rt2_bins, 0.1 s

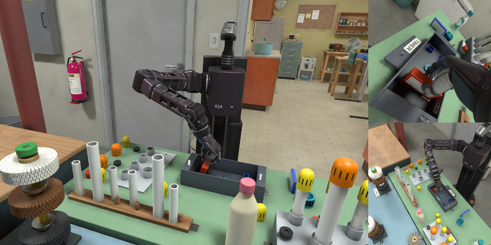R 457 -79 967, -5 -19 -98, 25 95 -20, 17, tips 13 23 104, 20 52 106, 5 53 106, -9 36 47, -18 35 43. Base. Camera 1281 -122 1451, -93 -6 -37, -8 100 3

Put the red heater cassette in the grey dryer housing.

0 127 126 127 134 126 128 249 128 128 128 128 128 128 128 128 128 128 128 128 128 128 128 128 128 128
